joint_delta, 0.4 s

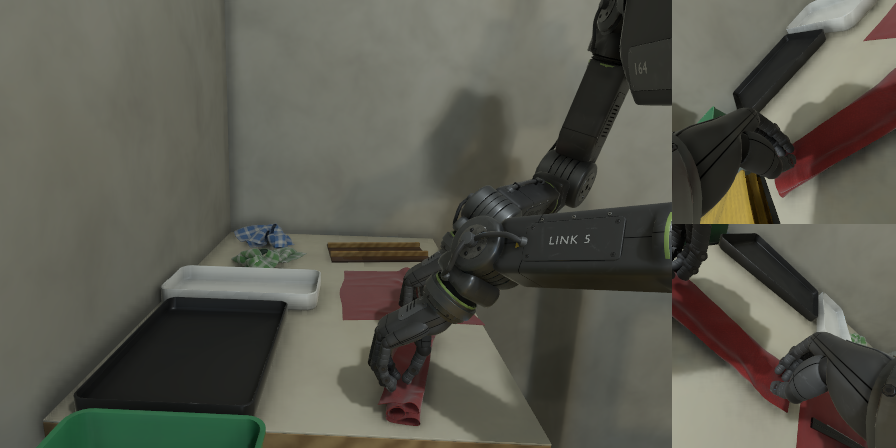R joints 9 13 -51 94 -16 -71 64, 422 -30 38, -3 3 -100, 99 -13 -3, 9, tips 13 29 104, 18 51 105, 3 49 105, -10 49 102, -23 51 92. L joints 26 38 -65 94 11 -50 59, 470 147 38, -3 -3 -100, -99 14 2, 3, tips 13 -32 103, 18 -46 104, 3 -50 105, -10 -49 102, -23 -51 92. Torso joints 935. Base. Camera 529 714 373, 5 -97 -24, -100 -6 2

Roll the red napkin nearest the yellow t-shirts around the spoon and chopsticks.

R497499499492480514514491t502516494i499492497m500495498r500500500l500500500 L494495503493480510508497t501493498i499503499m500504500r500500500l500500500 B500500500
